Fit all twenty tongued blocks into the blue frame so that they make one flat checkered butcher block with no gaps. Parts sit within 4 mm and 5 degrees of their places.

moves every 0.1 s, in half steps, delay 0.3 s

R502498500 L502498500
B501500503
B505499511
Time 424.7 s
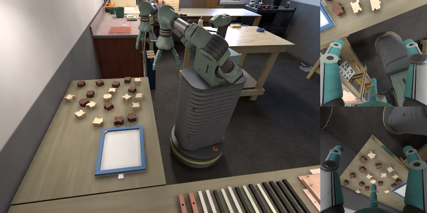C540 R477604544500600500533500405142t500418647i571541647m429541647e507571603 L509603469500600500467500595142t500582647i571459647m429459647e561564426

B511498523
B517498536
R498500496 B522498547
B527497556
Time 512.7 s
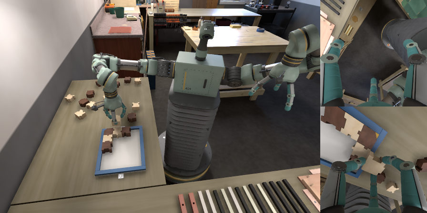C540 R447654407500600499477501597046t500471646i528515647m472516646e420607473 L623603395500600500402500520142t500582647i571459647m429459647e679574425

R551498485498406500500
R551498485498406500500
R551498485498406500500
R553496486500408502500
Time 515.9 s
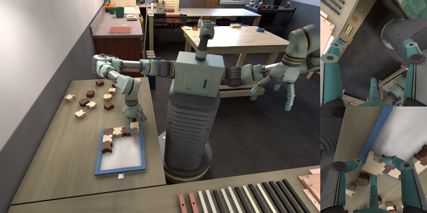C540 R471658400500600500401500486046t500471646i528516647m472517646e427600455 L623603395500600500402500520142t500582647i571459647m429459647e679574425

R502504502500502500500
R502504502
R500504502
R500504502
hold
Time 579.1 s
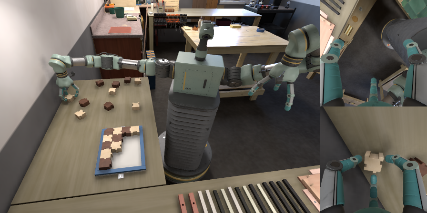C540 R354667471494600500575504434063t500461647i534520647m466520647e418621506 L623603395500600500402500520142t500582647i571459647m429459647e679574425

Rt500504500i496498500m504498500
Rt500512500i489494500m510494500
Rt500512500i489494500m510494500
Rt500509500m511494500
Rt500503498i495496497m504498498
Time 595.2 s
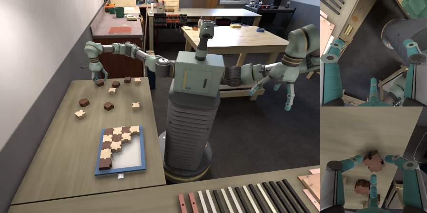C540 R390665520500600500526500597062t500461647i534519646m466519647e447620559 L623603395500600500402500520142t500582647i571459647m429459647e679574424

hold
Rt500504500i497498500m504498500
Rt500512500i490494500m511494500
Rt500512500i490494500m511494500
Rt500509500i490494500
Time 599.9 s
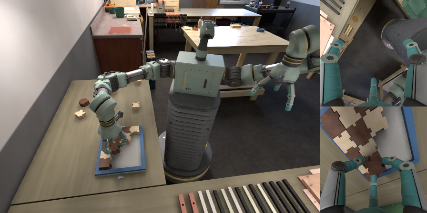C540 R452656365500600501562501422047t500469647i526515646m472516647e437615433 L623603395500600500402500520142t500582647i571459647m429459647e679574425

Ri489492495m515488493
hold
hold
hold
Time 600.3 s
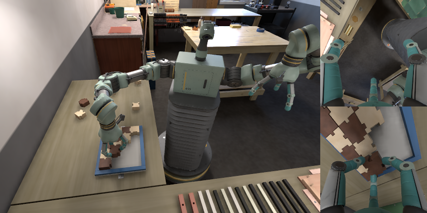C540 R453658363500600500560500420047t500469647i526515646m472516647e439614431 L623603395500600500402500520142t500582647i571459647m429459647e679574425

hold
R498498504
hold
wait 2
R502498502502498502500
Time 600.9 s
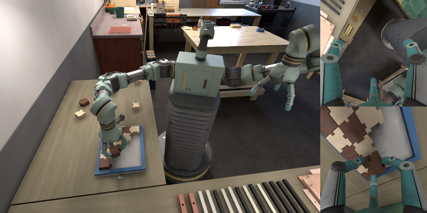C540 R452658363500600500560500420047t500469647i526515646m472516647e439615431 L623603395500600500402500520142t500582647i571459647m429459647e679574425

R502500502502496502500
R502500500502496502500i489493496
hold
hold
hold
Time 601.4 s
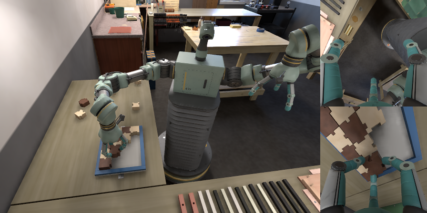C540 R452658363499600501561501421047t500469647i526515646m472516647e439614431 L623603395500600500402500520142t500582647i571459647m429459647e679574425

R502498502
R502500502
R502502502
R502504502
R502506502
R500506502
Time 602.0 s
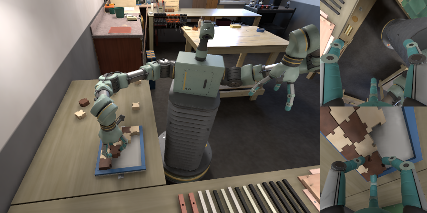C540 R452658363499600501561502421047t500469647i526515646m472516647e439614430 L623603395500600500402500520142t500582647i571459647m429459647e679574425

hold
R500500502
Rt499514495i490493497m515488494
hold
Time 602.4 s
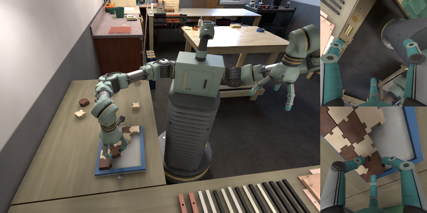C540 R453660363499600501561502421047t500469647i526515646m472516647e439615430 L623603395500600500402500520142t500582647i571459647m429459647e679574425

hold
R500502502
R500508504
R500516504
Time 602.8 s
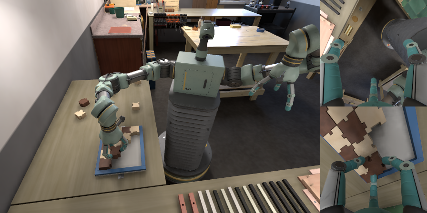C540 R453660363499600501561502421047t500469647i526515646m472517647e439615430 L623603395500600500402500520142t500582647i571459647m429459647e679574425

R498520504
R498520504
R500516502
R500512502
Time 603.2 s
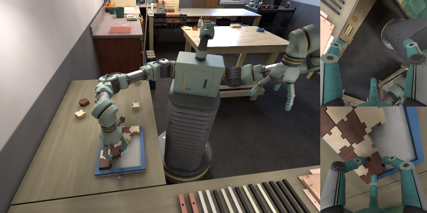C540 R453661363499600501561502421047t500469647i527515646m472517647e439616430 L623603395500600500402500520142t500582647i571459647m429459647e679574425

hold
hold
R500506502t500510497i492495497m511490496
R500500500t500503499i497498499m504496499
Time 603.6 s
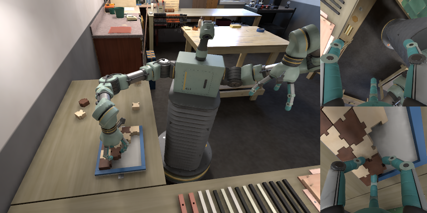C540 R453663363499600501561502421047t500469646i527515646m472517647e439617430 L623603395500600500402500520142t500582647i571459647m429459647e679574425

R498498500t500499500i501500500m499500500
R498496502t500498500i502501500m498501500
R498490502t500497500i503502500m497502500
R500482502t500496500i503502500m496502500
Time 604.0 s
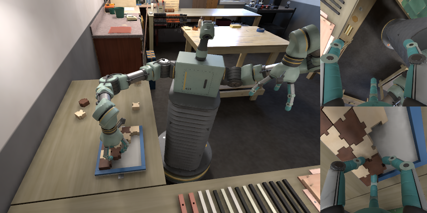C540 R453663363498600502561503421048t500469646i527515646m472517647e439617430 L623603395500600500402500520142t500582647i571459647m429459647e679574425

R502474500498500498500t500494500i505503500m494502500
R504470498496500498500t500496500m496501499
R513476485m498500499
R522484473m500499500
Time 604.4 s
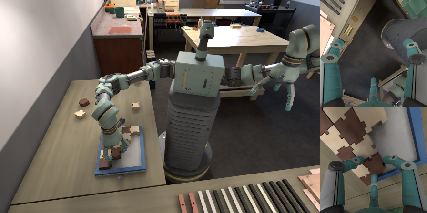C540 R452662363499600501561502421054t500465646i530517647m470519647e439617430 L623603395500600500402500520142t500582647i571459647m429459647e679574425

R526494470
R522500475
R513502485500500500500
R504506494
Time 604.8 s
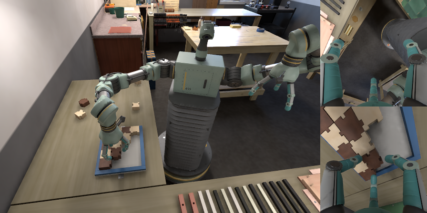C540 R454658361500600500561500421062t500461646i534519647m466520646e441615428 L623603395500600500402500520142t500582647i571459647m429459647e679574425

R500512502
R498520506
R498526506
R500528506
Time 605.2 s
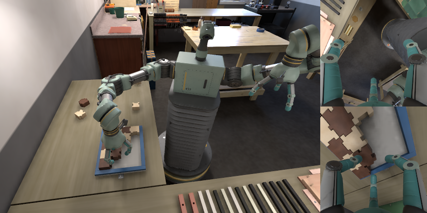C540 R457659357500600500561500421062t500461646i534519647m466520647e444614425 L623603395500600500402500520142t500582647i571459647m429459647e679574425

R500526504
R500520504t500499501
hold
R500520502t500498502
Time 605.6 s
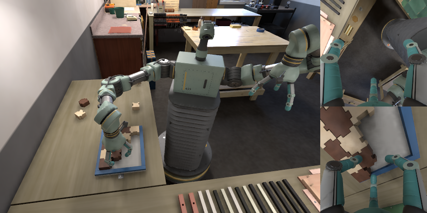C540 R457663357500600500561500421062t500462646i534519647m466520647e443617426 L623603395500600500402500520142t500582647i571459647m429459647e679574425

hold
hold
Rt500497503
hold
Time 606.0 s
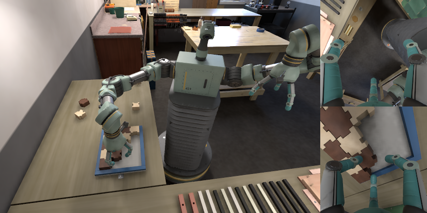C540 R457663358499600501561501421061t500463645i534519647m466520647e444617425 L623603396500600500402500520142t500582647i571459647m429459647e679574425

hold
Rt500497502
hold
R498516504t500496502
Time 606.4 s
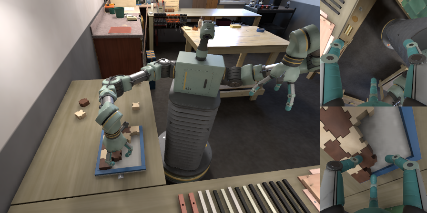C540 R457663358498600501561502421061t500462646i534519647m466520647e444617425 L623603395500600500402500520142t500582647i571459647m429459647e679574425

R498506504
R498488504
R496468504t500496501
R498460504
R500460504t500501499
R502474504t500503499
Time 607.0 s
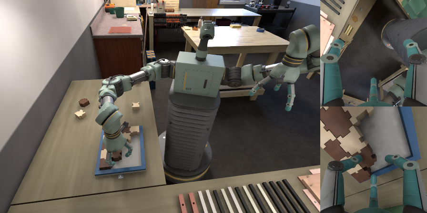C540 R457663357499600501561502421063t500460648i534519647m466520647e444617425 L623603395500600500402500520142t500582647i571459647m429459647e679574425

hold
Rt500501499
hold
hold
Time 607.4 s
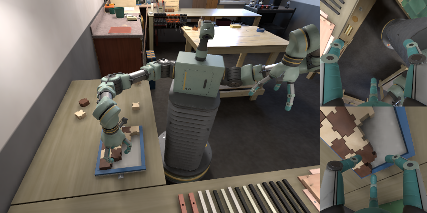C540 R457657358500600500561500421063t500460648i534519647m466520647e444613426 L623603395500600500402500520142t500582647i571459647m429459647e679574425

hold
B500500498
B501501490
B503503477
B505505464
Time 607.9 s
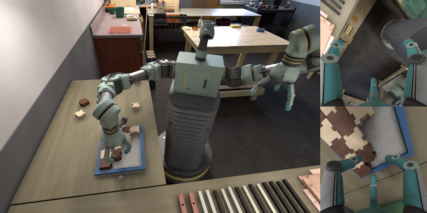C540 R457657358500600500561500421062t500461647i534519647m466520647e444613425 L623603395500600500402500520142t500582647i571459647m429459647e679574425

B507506453
B508506443
B509507434
B510508427
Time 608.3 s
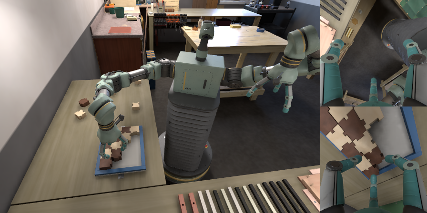C540 R450657363500600500556500417062t500461647i534519647m466520647e441613431 L618603391500600500403500526142t500582647i571459647m429459647e676574417

B511509423
B511509421
B511509420
B511509422
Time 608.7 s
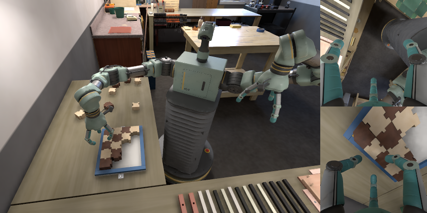C540 R430657382500600500540500408062t500461647i534519647m466520647e435613451 L601603378500600500410500543142t500582647i571459647m429459647e663574393

B510508427
B509507434
B508506442
B506506451
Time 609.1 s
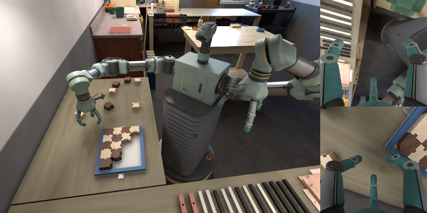C540 R412657410500600500518500402062t500461647i534519647m466520647e432613476 L577603366500600500422500563142t500582647i571459647m429459647e641574367

B505504463
B503503476
B502501489
hold
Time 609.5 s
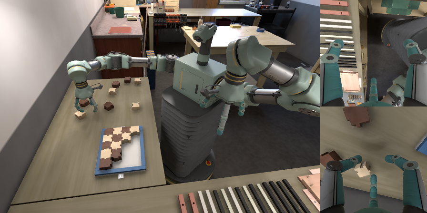C540 R402657433500600500501500400062t500461647i534519647m466520647e434613495 L557603362500600500434500576142t500582647i571459647m429459647e620574352

hold
hold
hold
R504498506500498500500m499500500
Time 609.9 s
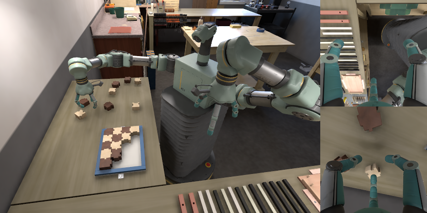C540 R401657440500600500496500400062t500461647i534519647m466520647e434613500 L552603361500600500438500578142t500582647i571459647m429459647e614574348

R505498514500494500500
R511498539500484500500
R518498565500472500500
R527498602500456500500
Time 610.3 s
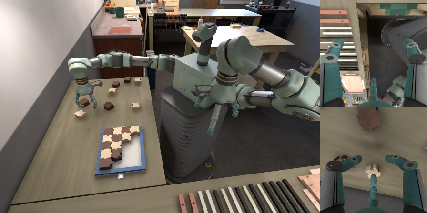C540 R401657440500600500497500400062t500461647i534519647m466519647e434613500 L552603361500600500438500578142t500582647i571459647m429459647e614574348

R535498631500444500500
R542498651500434500500
R545498661500430498500
R545498665500426498500
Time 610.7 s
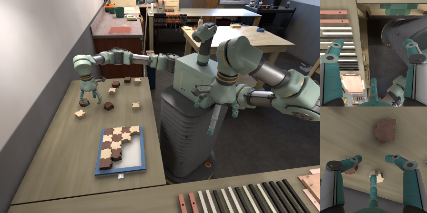C540 R404657451500600500515500401063t500461647i534519647m466520647e434613510 L552603361500600500438500578142t500582647i571459647m429459647e614574348

R545498665500426498500
R545498663500426500500
R545498659500428500500
R544504649502434498500
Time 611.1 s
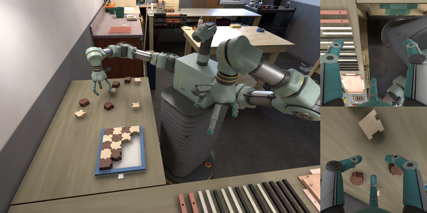C540 R411657479500600500554500416063t500461647i534519647m466520647e439614538 L552603362500600500438500578142t500582647i571459647m429459647e614574348

R539510631502440498500
R529520600502454498500
R519524569500468500500
R512520537500482500500
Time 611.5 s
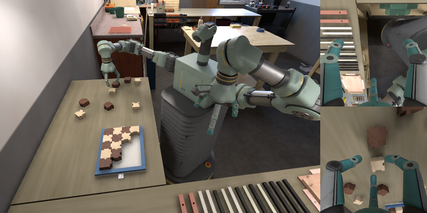C540 R417657502499600499580500440063t500461647i534519647m466520647e451615562 L552603362500600500438500578142t500582647i571459647m429459647e614574348

R507514517
hold
hold
hold
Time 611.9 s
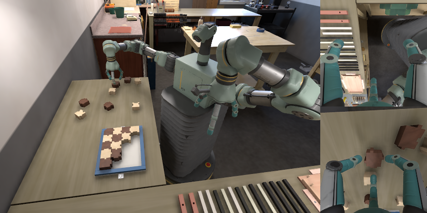C540 R421661517500600499592500460063t500461647i534519647m466520647e460619573 L552603362500600500438500578142t500582647i571459647m429459647e614574348

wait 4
R502496498
hold
hold
hold
R502502500
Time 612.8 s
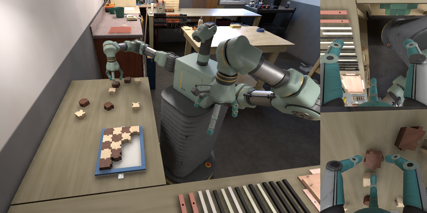C540 R421662517500600500592500461063t500461647i534519647m466520647e461619573 L552603362500600500438500578142t500582647i571459647m429459647e614574348

R502508502
R504520502
R504528502
R502526500
R502520500500498500500
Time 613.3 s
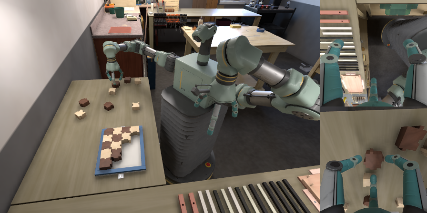C540 R421663517500600500592500461063t500461647i534519647m466520647e461619573 L552603362500600500438500578142t500582647i571459647m429459647e614574348

hold
hold
hold
Rt500504500i496498500m504498500
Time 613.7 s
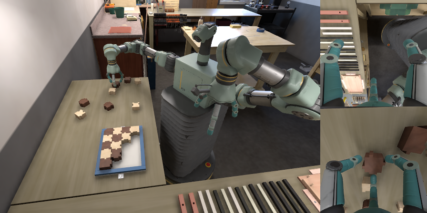C540 R421668517500600500592500461063t500461647i534519647m466520647e461620574 L552603362500600500438500578142t500582647i571459647m429459647e614574348

Rt500512500i489494500m511494500
Rt500512500m511494500
Rt500512500
Rt500503498i494496497m506497497
Rt500507497i488492495m512493495
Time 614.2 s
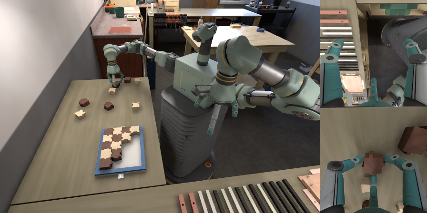C540 R421668517500600500592500462054t500465647i530517647m469518647e461620574 L552603362500600500438500578142t500582647i571459647m429459647e614574348

Rt500510495i484489493m516490493
Ri484491494
Rt500511496m515492494
hold
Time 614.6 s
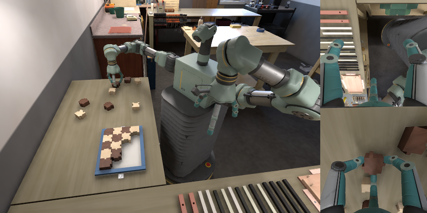C540 R421668517500600500592500462050t500467647i529517647m471517647e461620574 L552603362500600500438500578142t500582647i571459647m429459647e614574348

hold
R502492500
R502486500
R502470500
R504454496500498500500
R507438480500488500500
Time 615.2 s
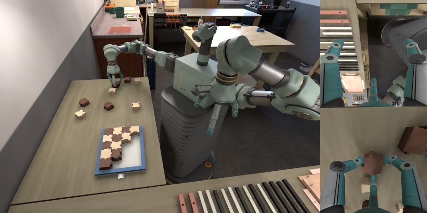C540 R421668517500600500592500462049t500468646i529516647m471516646e461620574 L552603362500600500438500578142t500582647i571459647m429459647e614574348

R515434459500474500500
R523444425500452500500
R533460396500432502500
R539478374500418500500i485491494m515493495
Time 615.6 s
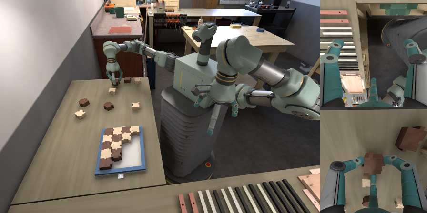C540 R421663517500600500593500462049t500468646i529516647m471516646e460619573 L552603362500600500438500578142t500582647i571459647m429459647e614574348

R543488365500410500500e438464408
R546494361500406500500e439466398
R546496359500406500500
R546498359498406500500
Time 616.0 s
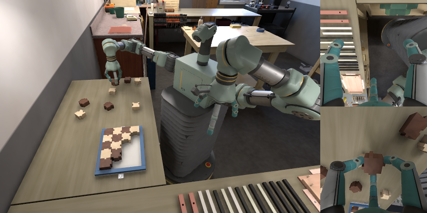C540 R426654501500600500600500497049t500468646i529516647m471516646e452615563 L552603362500600500438500578142t500582647i571459647m429459647e614574348

R544498359498406500500
R544498359498406500500
R544496359498406500500
R544496361498406500500
